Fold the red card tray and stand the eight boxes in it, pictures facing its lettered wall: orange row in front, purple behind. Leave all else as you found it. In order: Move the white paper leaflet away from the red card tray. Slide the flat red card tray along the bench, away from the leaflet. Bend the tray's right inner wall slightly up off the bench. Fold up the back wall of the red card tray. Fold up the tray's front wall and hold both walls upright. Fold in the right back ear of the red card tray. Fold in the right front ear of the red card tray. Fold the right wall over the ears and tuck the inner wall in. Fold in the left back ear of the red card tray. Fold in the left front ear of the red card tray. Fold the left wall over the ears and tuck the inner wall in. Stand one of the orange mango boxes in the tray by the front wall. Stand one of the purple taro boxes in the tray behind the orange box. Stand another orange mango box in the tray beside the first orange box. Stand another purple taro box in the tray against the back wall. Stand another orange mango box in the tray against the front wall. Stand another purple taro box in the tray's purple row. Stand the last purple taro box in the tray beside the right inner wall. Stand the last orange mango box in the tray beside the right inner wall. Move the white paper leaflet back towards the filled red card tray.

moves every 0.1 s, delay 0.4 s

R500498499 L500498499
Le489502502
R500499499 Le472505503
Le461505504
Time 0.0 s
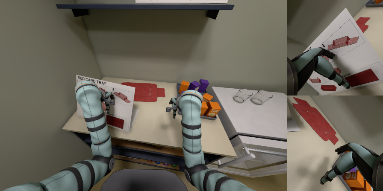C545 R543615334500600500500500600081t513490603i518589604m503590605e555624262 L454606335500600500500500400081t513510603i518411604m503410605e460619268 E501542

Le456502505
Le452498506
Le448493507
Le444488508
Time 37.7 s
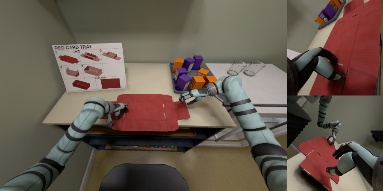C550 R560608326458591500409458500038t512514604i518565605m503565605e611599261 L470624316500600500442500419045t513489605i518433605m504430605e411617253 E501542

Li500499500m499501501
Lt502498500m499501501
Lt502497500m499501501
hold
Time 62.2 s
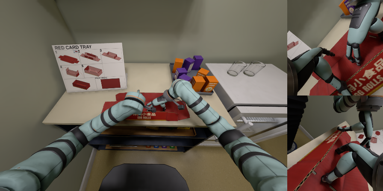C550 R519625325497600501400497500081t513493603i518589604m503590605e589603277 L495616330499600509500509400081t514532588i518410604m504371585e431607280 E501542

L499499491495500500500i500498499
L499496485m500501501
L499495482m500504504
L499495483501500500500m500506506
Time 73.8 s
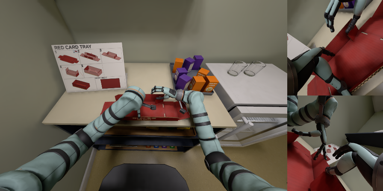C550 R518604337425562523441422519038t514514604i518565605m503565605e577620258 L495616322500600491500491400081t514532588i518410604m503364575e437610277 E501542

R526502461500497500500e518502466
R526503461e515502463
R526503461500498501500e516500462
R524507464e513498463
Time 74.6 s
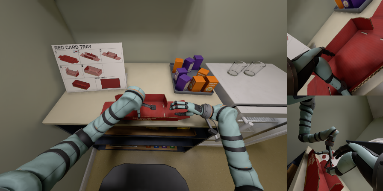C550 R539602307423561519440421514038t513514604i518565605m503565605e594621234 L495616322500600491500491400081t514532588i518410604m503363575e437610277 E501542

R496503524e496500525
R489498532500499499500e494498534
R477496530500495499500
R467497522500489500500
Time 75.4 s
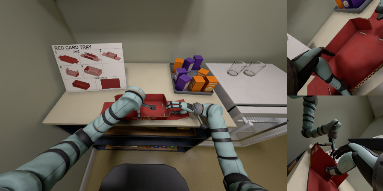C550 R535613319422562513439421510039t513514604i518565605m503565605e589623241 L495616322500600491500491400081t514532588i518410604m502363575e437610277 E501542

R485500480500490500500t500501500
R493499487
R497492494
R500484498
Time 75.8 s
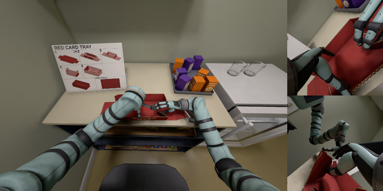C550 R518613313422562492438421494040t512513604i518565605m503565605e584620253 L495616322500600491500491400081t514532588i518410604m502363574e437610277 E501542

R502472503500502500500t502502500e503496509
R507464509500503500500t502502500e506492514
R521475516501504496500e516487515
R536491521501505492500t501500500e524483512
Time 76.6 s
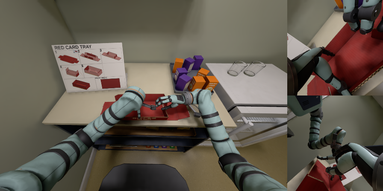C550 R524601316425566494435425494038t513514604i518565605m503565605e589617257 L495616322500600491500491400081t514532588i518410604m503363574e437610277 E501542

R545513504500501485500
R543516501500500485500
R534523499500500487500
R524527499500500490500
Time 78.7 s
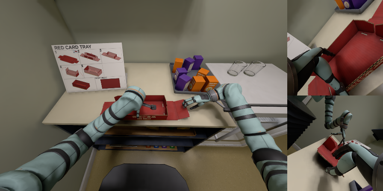C550 R564617325458591500409458499039t513514604i518565605m503565605e611601258 L495615322500600492500492400081t506527593i518410604m505374588e437610277 E501542

R497503501 L498500500499499500500
R495508503 L498497500500499500500
R495510504500499500500 L498498500t497497502m497498499
R494508503 Lt495496502m494496496
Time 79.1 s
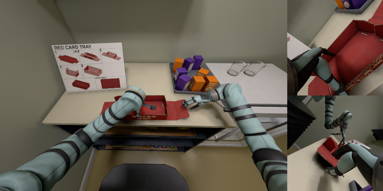C550 R564617325458591500409458499039t513514604i518565605m503565605e611601258 L495615322500600492500492400081t506527594i518410604m505374588e437610277 E501542

R489504501 L498500499499499499500t494495502m492495494
R485501499 L499501498t494494502m493498496
R483498498 L499501498t494494502m497500500
R482495499e490506503 Lt494494502m502504506
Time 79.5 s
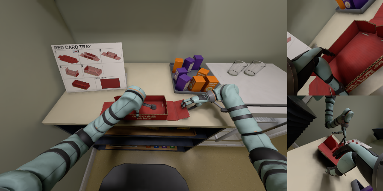C550 R563620326458591499409458499039t513514604i518565605m503565605e609602258 L494615323500600493501493400081t505526594i518410604m506375590e437610277 E501542

R483486500
R484476500
R481469499 Lm507502502
R475467499 Lm511500500
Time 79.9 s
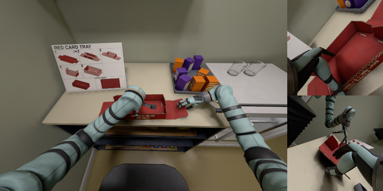C550 R556621326458591499409458499039t513514604i518565605m503565605e605605260 L494615323500600492502492400081t498521596i518410604m498369582e437610277 E501542

R469468500 Lm513499497
R465471500t500502500 L499501499499501500500t498497501m511498496
R464477499t500503500 Lm505498497
R464483499t500504500e483502515 Lm496499498
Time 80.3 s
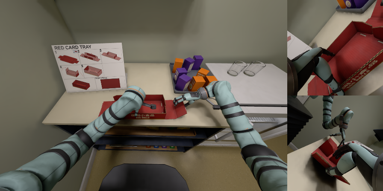C550 R550613326458591499409458498040t513512604i518565605m503565605e605603262 L494615323500600492502492400081t496519597i518410604m501369583e437610277 E501542

R466489499t500504500
R474493499500500501500t500504500
R504489498500500503500
R535484498500500506500
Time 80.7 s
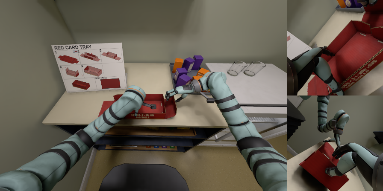C550 R536601326458591499409458498041t513511605i518565605m503565605e602600269 L494615323500600492502492400081t495518597i518410604m512366578e438610277 E501542

R551490498501500505500
R555498499500500503500e523494482
R555503499500500502500t500500499
R552507499500500502500t500498500
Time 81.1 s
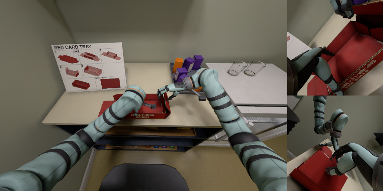C550 R528596325457590499410457499038t513514605i518565605m503565605e599600272 L494615323500600492502492400081t494518597i518410604m508365578e438610277 E501542

R544520499
R533531500
R518522500 L499500499
R505507499
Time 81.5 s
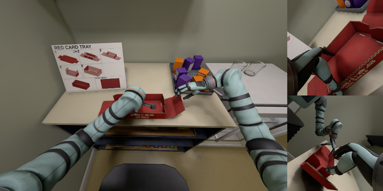C550 R551595326451587500413451499037t513516604i518565605m503565605e609597265 L494615323500600492501492400081t494517597i518410604m508365578e437610277 E501542

hold
hold
R499498499500500500500
hold
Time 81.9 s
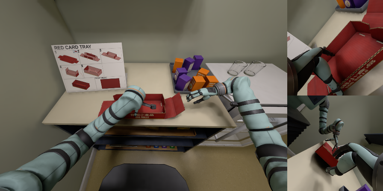C550 R565604326450586499414450499039t513513605i518565605m503565605e612598260 L494615323500600492501492400081t494517597i518410604m508365578e437610277 E501542

R494505501 L499500498
R485515503500501500500 L500500497500501499500
R479515503
R477506501
R478496499e489507505
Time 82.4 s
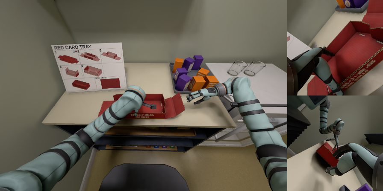C550 R566605326450587499413450499039t513513605i518565605m503565605e612598260 L494615323500600492502492400081t494517597i518410604m508365578e437610277 E501542

R478489499
R476486500m500500501 Lm494506508
R473487500 Lm492507510
R472490499 Lm490509511
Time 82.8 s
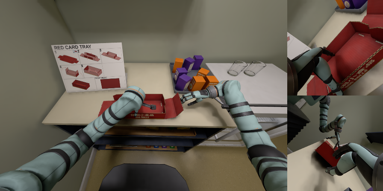C550 R558610327450586500414450499039t513513605i518565605m504565605e608602261 L494615322500600492501492400081t494517597i518410604m507365578e437610277 E501542

R472493499500500501500 L499501499499500500500
R472495500500500502500 Lm495509510
R471498500500500503500m500501500 Lm500509510
R472503499e481511504
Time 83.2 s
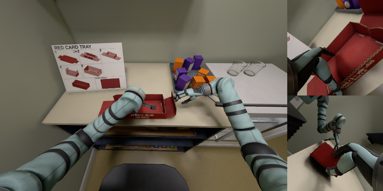C550 R548605327450587500413450499039t513513605i518565605m504565605e604603264 L495615322500600492500492400081t494517597i518410604m504367581e437610277 E501542

R473507499
R476509499500501493500
R481511499500500481500
R488511499500500474500m500499500
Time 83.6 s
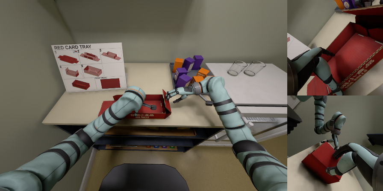C550 R536604327448585499415448499039t513513605i518564605m503565606e599605266 L495615322500600492500492400081t493517597i518410604m499369583e437610277 E501542

R493511499500500474500 L499501498
R496510499500500477500e498483518
R498507500500500482500
R499504500500500488500
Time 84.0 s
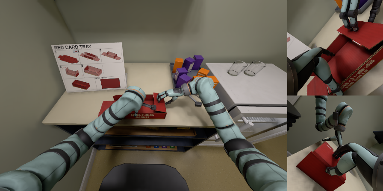C550 R526608327459591499409459500039t513513605i518565605m504565605e594606270 L495615322500600493500493400081t494518597i518410604m500370584e437610277 E501542

hold
hold
R500499499
Lm505503503
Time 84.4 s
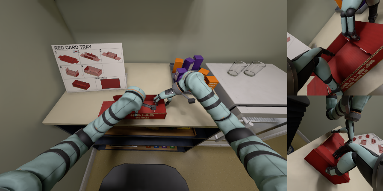C550 R526613327492600500400492500039t513513605i518565605m504565605e594599277 L495615322500600493500493400081t494518597i518410604m500369583e437610277 E501542

Lm508505505
Rm500499500 Lm510506506
Lm510509509
Lm508511511
Lm503509510
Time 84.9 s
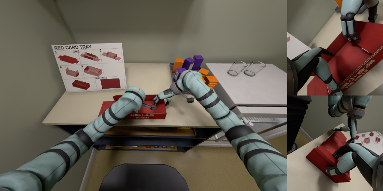C550 R526614327496600500400496500040t513513605i518565605m504566605e594597278 L495615322500600492500492400081t494518597i518410604m501369583e437610277 E501542

hold
hold
Rt500501500
Rm499498500
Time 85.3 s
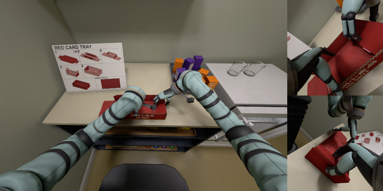C550 R526614327496600500400496500040t513513605i518565605m504566605e595597278 L494615322500600492501492400081t495518597i518410604m508370584e438610277 E501542

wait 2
Lt500503498m492503503
Lt500505496m488504504
Lt500505497m487506506
R500499499m501498499 Lt498502498m489509508
Rt500501499 Lt494498498m495511510
Lt492497498m503511511
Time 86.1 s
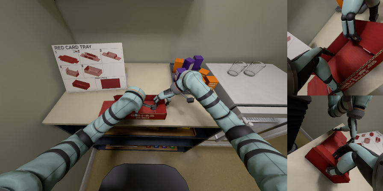C550 R526614327496600500400496500039t513513605i518565605m503565605e594597278 L495616322500600492501492400081t495522594i518410604m503369583e437610277 E501542

Rm500499500 Lt493495500m511509510
hold
hold
Rt500501500
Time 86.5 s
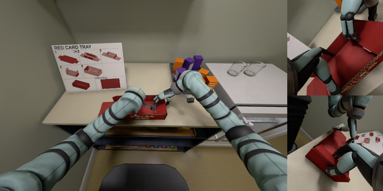C550 R526614327496600500400496500039t513513604i518565605m504565605e594597278 L495615322500600492500492400081t492524591i518410604m495373586e437610277 E501542

hold
Rt500502501m500500501
R500500499502500500500t500501501i500498500m500501501
R501504498508500500500i500495500 L501499499496501500500e500497504
R503507497514500499500 L501497499494502500500e500494508
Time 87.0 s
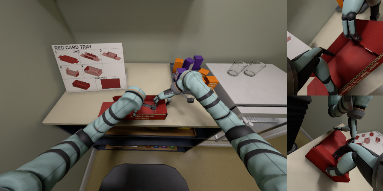C550 R526614327496600500400496500039t513513604i518565605m504564605e595597278 L494615322500600492501492400081t487523590i518410604m502373587e438610277 E501542

R503508498518500497500t500506499i500498500m500498499 L501498500
R502509499519501496500t500508499i500498500m500497499 L500499501497501500500t499499501m500497496e495493507
R502509500518501498500t500508499i500497500m500496500 Lm498489487e495494506
R502509500517500499500i500496499m500497500 Lm497488486
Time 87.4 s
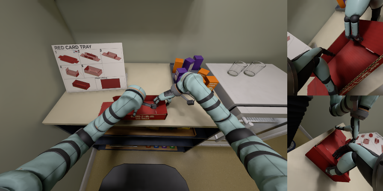C550 R526615327496600508400496499038t513513605i518562605m504565606e595599276 L495615323500600490501490401081t487522591i518410604m503374589e438609277 E501542

R501506500511500499500t500506499i500494499m500497500 Lm497490486
Rt501506499i500494499 Lt499503498m499500500
Ri500494499 Lm501505507
R500499500500500500500t501507499i500493499m500498499 Lt498503497m502507509
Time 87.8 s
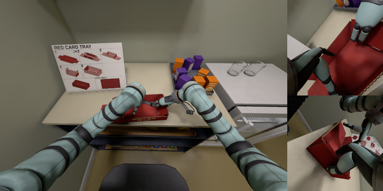C550 R528619328499594535400499500031t513518604i518561605m504562605e595607267 L495615323500599487500487401081t486518593i518410604m503369583e437607280 E501542

Rt501508498
Rt501511498i500491499m500497499
Rt501512497i499490498 Lm500500501
Rt501513497m500497500 Lm500500501
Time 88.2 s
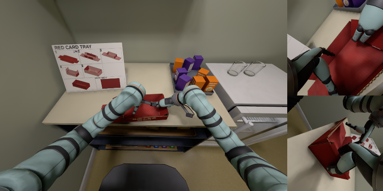C550 R528619328499591542400499499029t513519604i518560605m504560605e595610264 L495615323500599486500486401081t485518593i518410604m503369583e437607280 E501542

Rt502515497i499489498m500496500
R500503500505500499500t502516496i500488497m500496499 Lm501502502
R502508501512500499500t502517496i500487497m500496499 L500498498m501501500e496496504
R503508501515499501500t503518495m500496498 Lm501500499e495495505
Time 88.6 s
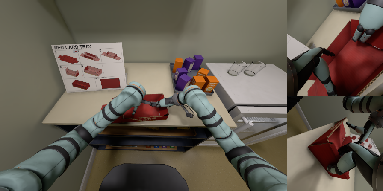C550 R528619328499591542400499499027t512519604i517559605m504558604e595610264 L495614323500599486500486401081t484520590i518410604m503370584e437607280 E501542

R504507501514498503500 L500499499m501502501
R505505503511496505500t504519495i500486496m500495499 Lm500502502
R505503503507494507500t504519495i500485496 Lm500503504
R504502502503494507500t504520494i499484495m500495499 Lm499505506
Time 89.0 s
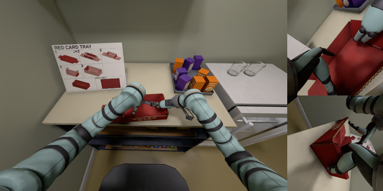C550 R528620329498584555400498498024t512521604i518558605m503557604e594614258 L495614323500599487500487401081t484520590i518410604m504370584e436606282 E501542

R503501501501495506500i499482495 Lm498505506
R503500501500496504500t505520494i499481494m501494498 Lm498505506
R502499501500498503500 Lm498505506
R501500500t505521493i499480493m500493497 Lm500502503
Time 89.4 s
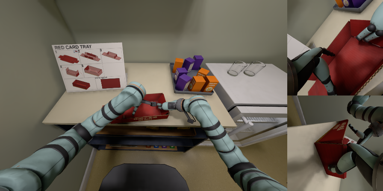C550 R530620329485576563401489490022t512523604i518559605m503557605e595617251 L495614323500599487500487401081t484520590i518410604m504372586e435605282 E501542

R500501500500501499500t505522492i499479493m500492497 Lm501499499
R499503500500502496500 Lm502497496
R500504500500504495500t506523491i500478492m500491496 Lm503495493
R500504500499504496500t507524490 Lm503495493
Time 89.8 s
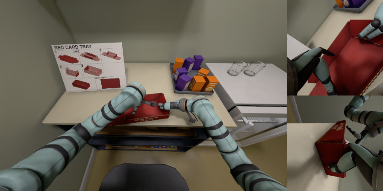C550 R530620329480575563402485487021t511524604i517559605m504557605e596616249 L495614323500599487500487401081t484521590i518410604m502373589e435605281 E501542

Lm502495493
Lm500495493
Lm499496494
Lm498500500
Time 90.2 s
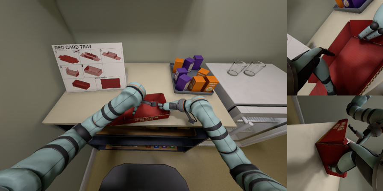C550 R531620329487576564401490492020t510524603i517557605m503556604e596617250 L495614323500599487500487401081t484521590i518410604m505370584e436606282 E501542

Lm499503504
Lm499503504
Rt509525490 L501498499
Lm499498497
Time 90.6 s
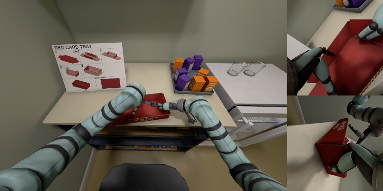C550 R530620329487576564401490492020t510524603i517557605m503556604e596617250 L495614323500599487500487401081t484520591i518410604m505366579e435606281 E501542

Lm500495493
hold
hold
R501502500 L500491499t521496509i500497498m500524519e495490508
